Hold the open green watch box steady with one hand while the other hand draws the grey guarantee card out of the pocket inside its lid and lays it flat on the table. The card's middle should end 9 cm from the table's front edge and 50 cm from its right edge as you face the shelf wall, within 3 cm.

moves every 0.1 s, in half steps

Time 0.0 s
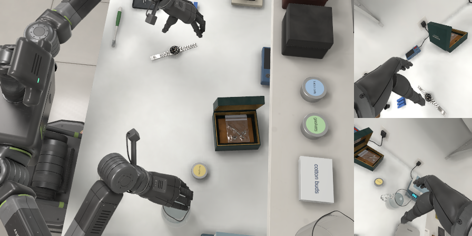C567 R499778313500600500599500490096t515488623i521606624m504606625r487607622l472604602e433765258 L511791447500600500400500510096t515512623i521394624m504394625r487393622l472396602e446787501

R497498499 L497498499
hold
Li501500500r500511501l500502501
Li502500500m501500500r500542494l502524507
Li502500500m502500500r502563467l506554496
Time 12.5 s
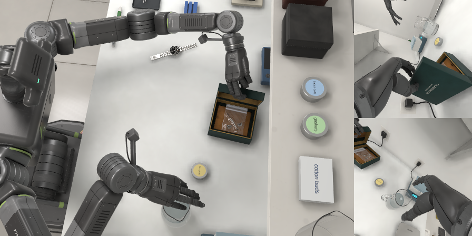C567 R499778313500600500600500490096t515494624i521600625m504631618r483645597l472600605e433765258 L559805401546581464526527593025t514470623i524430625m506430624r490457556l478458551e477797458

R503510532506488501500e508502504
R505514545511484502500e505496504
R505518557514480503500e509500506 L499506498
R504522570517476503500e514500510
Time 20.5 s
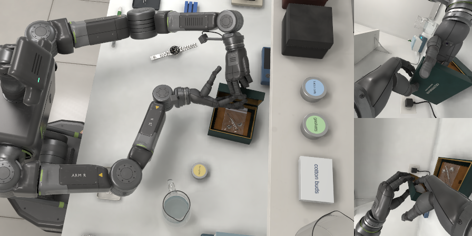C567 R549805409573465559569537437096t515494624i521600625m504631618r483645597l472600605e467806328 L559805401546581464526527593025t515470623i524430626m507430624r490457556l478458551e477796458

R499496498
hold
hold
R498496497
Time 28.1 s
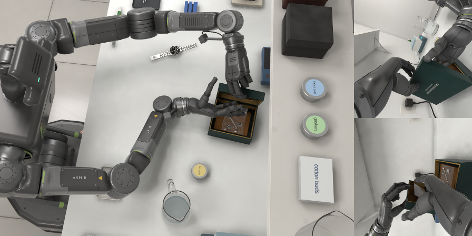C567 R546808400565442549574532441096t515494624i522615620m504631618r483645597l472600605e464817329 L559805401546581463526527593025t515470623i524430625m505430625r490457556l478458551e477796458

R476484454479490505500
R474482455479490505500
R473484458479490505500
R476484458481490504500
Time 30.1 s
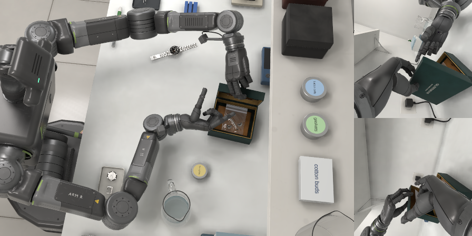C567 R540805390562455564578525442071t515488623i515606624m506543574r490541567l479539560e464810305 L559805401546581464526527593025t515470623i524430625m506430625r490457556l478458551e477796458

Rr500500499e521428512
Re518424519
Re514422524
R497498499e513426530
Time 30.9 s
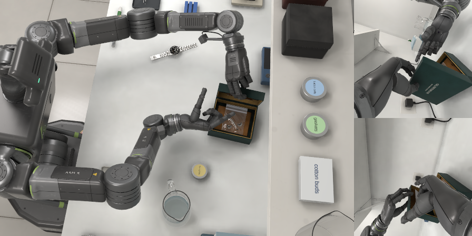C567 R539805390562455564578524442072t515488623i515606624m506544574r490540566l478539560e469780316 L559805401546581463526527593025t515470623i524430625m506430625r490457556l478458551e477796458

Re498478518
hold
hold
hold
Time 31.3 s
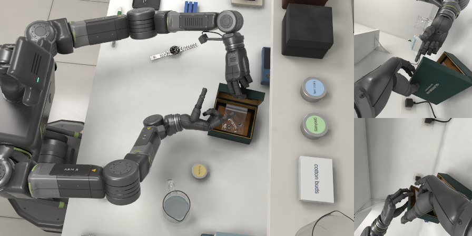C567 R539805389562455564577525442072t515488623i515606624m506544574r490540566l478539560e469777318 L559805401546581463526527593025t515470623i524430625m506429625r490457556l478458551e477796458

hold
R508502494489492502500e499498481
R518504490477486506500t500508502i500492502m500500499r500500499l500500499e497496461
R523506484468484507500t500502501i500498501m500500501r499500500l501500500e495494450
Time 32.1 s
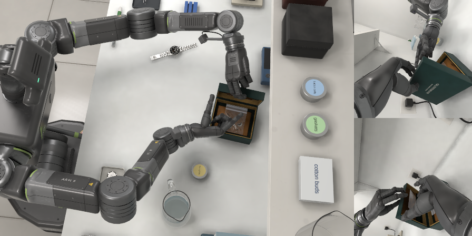C567 R546808388553481583585514449065t515493624i515601625m506543575r490540566l479539559e467775306 L559805401546581464526527593025t515470623i524430625m506429625r490457556l478458551e477796458

R525504497468484507500i500501500e494494477
R531502503468486507500e495490489
R532502507468486507500m500500499e498492501
R532502512468484507500e501492509
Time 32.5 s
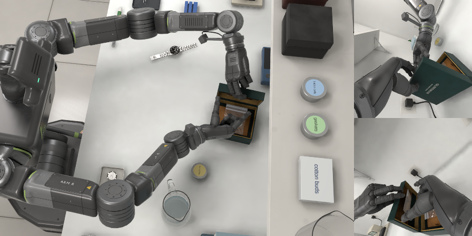C567 R553811389543505590590508457066t515492624i515601625m506544574r490540567l479539560e467774303 L559805401546581464526527593025t515470623i524430625m506429625r490457556l478458551e477796458

R530500516470484506500e503494515
R522502521481484504500e506510515
R514502524490486500500e506528513
R508506526498486497500e508542512
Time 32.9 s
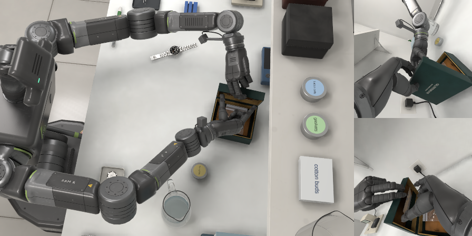C567 R557812394533517593594504466066t515492624i515601625m506544574r490540567l479539560e467775306 L559805401546581464526527593025t515470623i524430625m506429625r490457556l478458551e477796459

R508502526499486496500
R506504523501488497500
R504498517501492497500
R503498515501494497500
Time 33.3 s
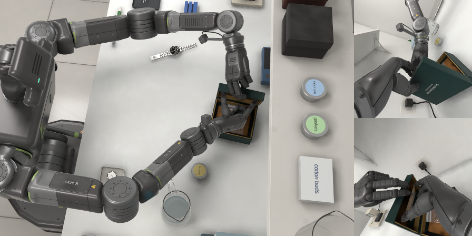C567 R558812398526517595596502473066t515492624i515601625m506544574r490540567l479539560e468782308 L559805401546581463526527593025t515470623i524430625m506429625r490457556l478458551e477796459

R502496513499494498500
R501498509
hold
hold
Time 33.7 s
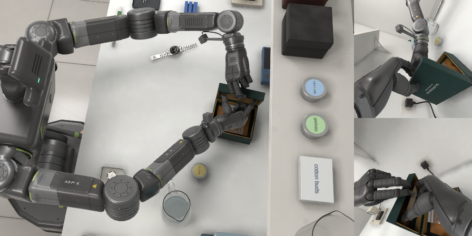C567 R559813400524517596597501476066t515492624i515601625m506544574r490540567l479539560e469784309 L559805401546581464526527593025t515470623i524430625m506429625r490457556l478458551e477796459

hold
Rt500505500i500496500
hold
Rt500505500i500498500
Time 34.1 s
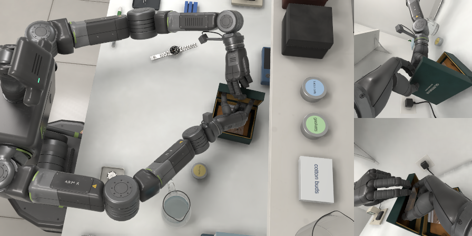C567 R558813400524517596597501475059t515495624i515595627m506544574r490540567l479539560e469784309 L559805401546581464526527593025t515470623i524430625m506429625r490457556l478458551e477796459

Rt500501500i500506498r500500499
Rt500506502i500502500m500500499l500500499
Rt500510502i500496501m500500497r500500497l500500498
Rt500511502i500492502r500500497l500500497
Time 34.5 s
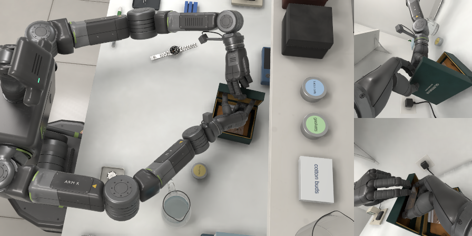C567 R558813400524517596597501475056t515500626i515597626m506544572r490540564l479539558e469784309 L559805401546581464526527593025t515470623i524430625m506429625r490457556l478458551e477796459

Rt500507501i501491502m500500497r500500497
Rm500500497r500500497l501501497
Rm500500497r500500497
Rm500500497r500500497l501501498
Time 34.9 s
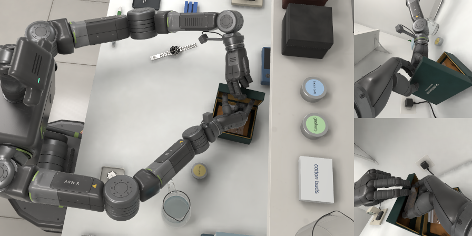C567 R559813400524517596597501475055t516499626i515595627m506544568r490540561l479540555e469784309 L559805401546581463526527593025t515470623i524430625m506429625r490457556l478458551e477796459

Ri500493501m500500497r500500497l500500498
hold
Rt499508500m500500497r500501497l500500498
hold
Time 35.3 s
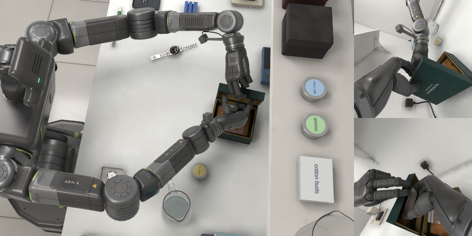C567 R559813400524517596597501475056t515498625i515593627m506544565r490541558l479540552e469784309 L559805401546581463526527593025t515470623i524430625m506429625r490457556l478458551e477796459

hold
R494498499t500510501i500496501m500501499r499501499l500501499
hold
Rt500505501i500500499m500501499r500502499
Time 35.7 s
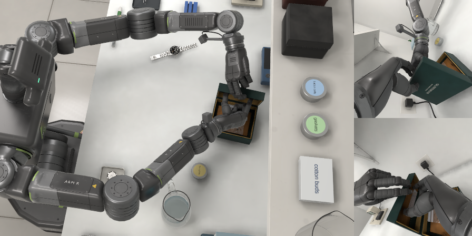C567 R558813400524517596597501475045t515507626i515588628m506544563r490541556l478541551e469784309 L559805401546581464526527593025t515470623i524430625m506429625r490457556l478458551e477796459

Rt500494498i500512497m500499511r500499510l500498508
Rt500496498i500508497
Ri500504498
Rt500504500i500497500r500500502
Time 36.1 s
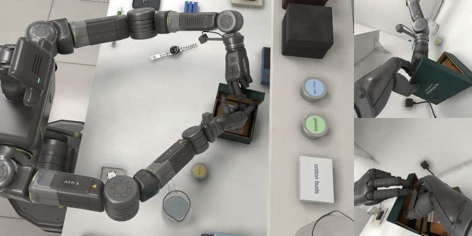C567 R558813400524517596597501476050t515504624i515595625m506543574r490540566l478539559e469784309 L559805401546581464526527593025t515470623i524430625m506429625r490457556l478458551e477796459

Rt500506500i500495500
Rt500506500i500495500
Rt500505500
Rt500504500i500496500
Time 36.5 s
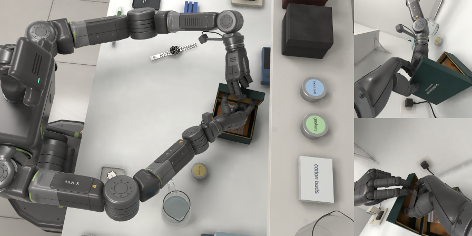C567 R558813400524517596597501476041t515510624i515589625m506543574r490540566l478539559e469784309 L559805401546581464526527593025t515470623i524430625m506429625r490457556l478458551e477796459

Rt500504500i500495500
hold
Rt500503500i500495500
Rt500503500i500495500
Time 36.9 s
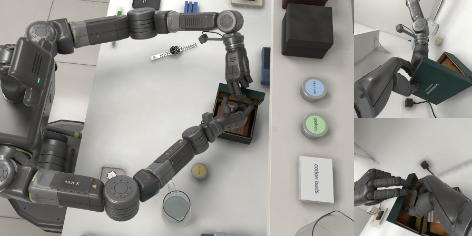C567 R558813400524517596597501475035t515514624i515584626m506543574r490540566l478539559e469784309 L559805401546581464526527593025t515470623i524430625m506429625r490457556l478458551e477796459

Ri500495500
Rt500503500i500495500
Rt500503500i500495500
Rt500503500i500495500
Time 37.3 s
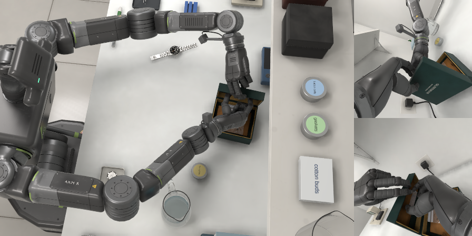C567 R558813400524517596597501475027t515518624i515576626m506543574r490540566l478539559e469784309 L559805401546581464526527593025t515470623i524430625m506429625r490457556l478458551e477796459

Rt500503500i500495500
Rt500504500i500495500
Ri500495500
Rt500504500i500495500
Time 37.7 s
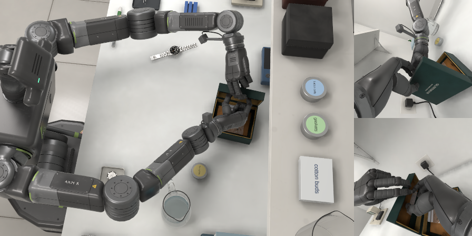C567 R558813400524517596597501475021t515522624i516571626m506543574r490540566l478539559e469784309 L559805401546581464526527593025t515470623i524430625m506429625r490457556l478458551e477796459

Rt500504500i500495500
Rt500504500i500495500
Rt500504500i500494500
Rt500504500i500494500
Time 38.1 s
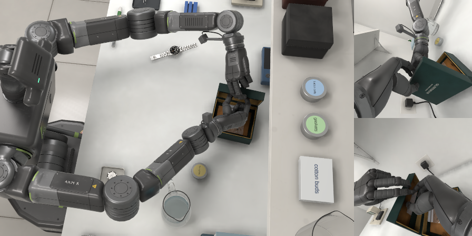C567 R558813400524517596597501475012t515527624i516564626m506543574r490540566l478539559e469784309 L559805401546581464526527593025t515470623i524430625m506429625r490457556l478458551e477796459

Rt500504500i500494500
Rt499504500i500494500
Rt499504500i500494500
Rt500504500i501494500
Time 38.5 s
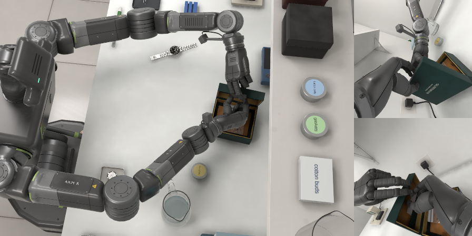C567 R558813400524517596597501475003t515532624i516556626m506543574r490540566l478539559e469784309 L559805401546581464526527593025t515470623i524430625m506429625r490457556l478458551e477796459

Rt500505500i501493499
Rt500505500
Rt500503500i500498500
R491502484502502499500t500496500i499511500
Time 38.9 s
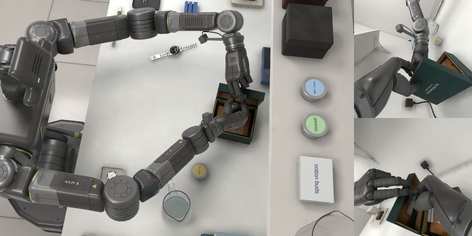C567 R558813400524517596597501475000t515536624i517552626m506543574r490540566l478539559e469784309 L559805401546581463526527593025t515470623i524430625m506429625r490457556l478458551e477796459

R479508459504508499500t500489500i498517500
R468512449507518500500t500485500i499520500
R458512461511528502500t500483500i499519500
R454512476514534503500t500482500i500518500
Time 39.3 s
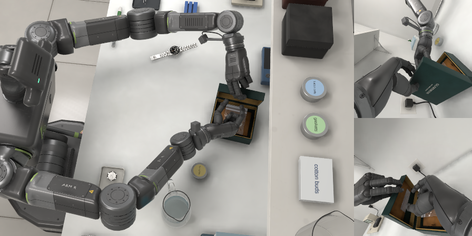C567 R552815391537511592592504462026t515518625i515576626m506544574r490540566l478539559e467780303 L559805401546581464526527593025t515470623i524430625m506429625r490457556l478458551e477796459

R454512483516536501500t500482500i500518500
R455512485516538501500t500482500i500517500
R455512487517538503500t500482499i500517499
R464508491511530502500t500484498i500515498
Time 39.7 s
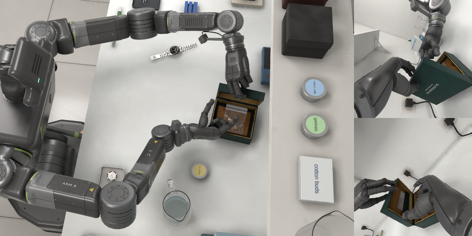C567 R544817388560503580580510440061t515495624i515599625m506544574r490540566l478539559e467779303 L559805401546581464526527593025t515470623i524430625m506429625r490457556l478458551e477796458

hold
hold
hold
hold
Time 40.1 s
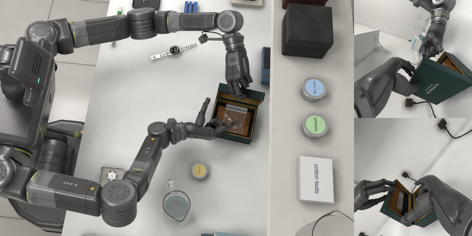C567 R543818388563502578577511438072t515488623i515606624m506544574r490540566l478539559e468780305 L559805401546581464526527593025t515470623i524430625m506429625r490457556l478458551e477796458

hold
hold
hold
R500498500
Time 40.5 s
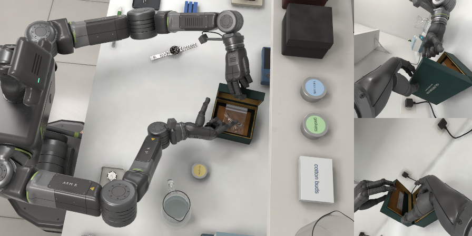C567 R543818388563502578577511438072t515488623i515606624m506544574r490540566l478539559e468780305 L559805401546581464526527593025t515470623i524430625m506429625r490457556l478458551e477796458

hold
hold
hold
hold
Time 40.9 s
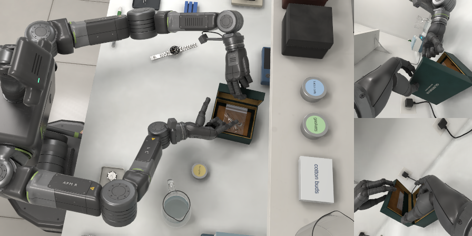C567 R544818388562502578577511438072t515488623i515606624m506544574r490540566l478539559e468780305 L559805401546581464526527593025t515470623i524430625m506429625r490457556l478458551e477796458

Ri501500500m500500505r500499501
Ri503500500m499505524r500499515l502497506
Ri505500500m498530544r498512541l501502529
Ri505501500m497553542r497548552l497528547
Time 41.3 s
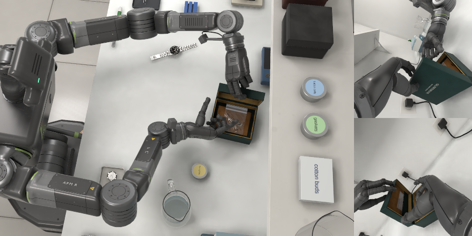C567 R544818388562502578577511438080t515488623i519605624m503560613r489544598l480537580e468780305 L559805401546581464526527593025t515470623i524430625m506429625r490457556l478458551e477796458

Rm498549523r497562536l492557537
Rm501528505r500551512l493557513
Rm501516500r501521499l496537495
Rr500509498l499516494
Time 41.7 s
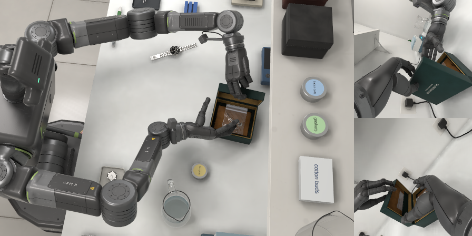C567 R544818388562502578577511438096t515488623i521606624m504601625r488603622l472598606e468780305 L559805401546581464526527593025t515470623i524430625m506429625r490457556l478458551e477796458

Rr500504499
hold
Rt500506502i500493502m500496500r500495500l501497502
Rm500495500
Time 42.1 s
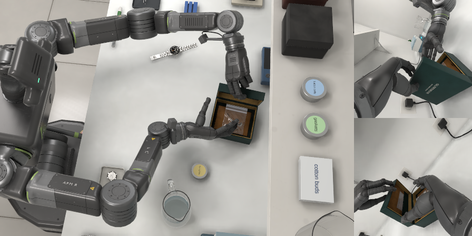C567 R544818388563502578577511438096t515489623i521604624m504605625r488605621l472603603e468780305 L559805401546581464526527593025t515470623i524430625m506429625r490457556l478458551e477796458

Ri500495501m500495500
Rt500503501m500501500
Rt500508501i500497500m500501500r500499500
Rt500499500i499500500m500499500
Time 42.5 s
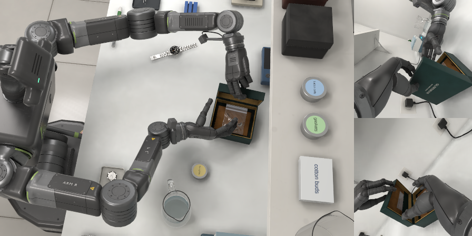C567 R544818388563502578577511438087t515498626i521598626m504603625r488601621l472600604e468780305 L559805401546581464526527593025t515470623i524430625m506429625r490457556l478458551e477796458

Rt500503501i500498501m500497500
Rt500496499i500502500
Rt500502500i500499500m500501500
Rt500505501i500497501m500505500r500502500
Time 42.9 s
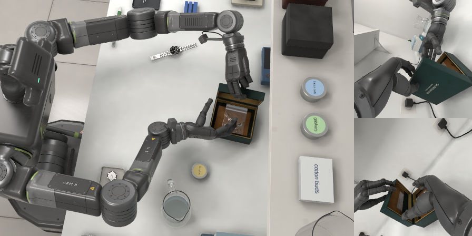C567 R544818388563502578577511438088t515496625i521598626m504600625r488600621l472600604e468780305 L559805401546581464526527593025t515470623i524430625m506429625r490457556l478458551e477796458

Rt500506501i500497501m500507499r499507498
Rm500507499
Rm500507498r498507498
Rm500507498r498507498
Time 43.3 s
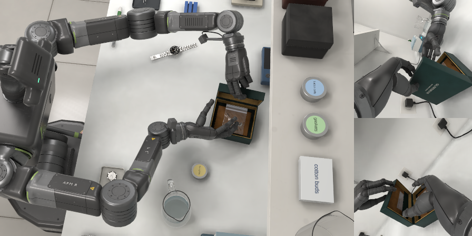C567 R544818388563502578577511438086t515502626i521596627m504610624r486609619l472600604e468780305 L559805401546581464526527593025t515470623i524430625m506429625r490457556l478458551e477796458

Rm500507498r499507498
Rm500507498r499507497
Rm500507498r499507497
Rm500506498r499507497
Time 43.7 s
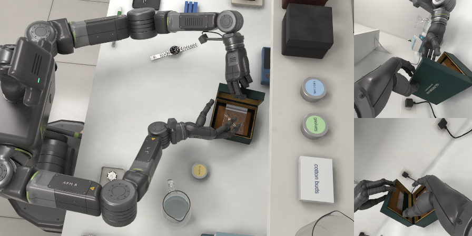C567 R544818388563502578577511438090t515502626i521596627m504619622r485617616l472600604e468780305 L559805401546581464526527593025t515470623i524430625m506429625r490457556l478458551e477796458

Rm500505499r500507497
Rr500507496
Rm500503499r500507496
Rm500503499r499506496
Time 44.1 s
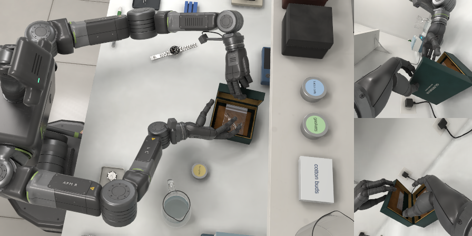C567 R544818388562502578577511438093t515502626i521596627m504624620r484627611l472600604e468780305 L559805401546581464526527593025t515470623i524430625m506429625r490457556l478458551e477796458

Rr499506496
R500500507m500505499r499511492
R505504525m500505499
R509508545m500504499r499507494
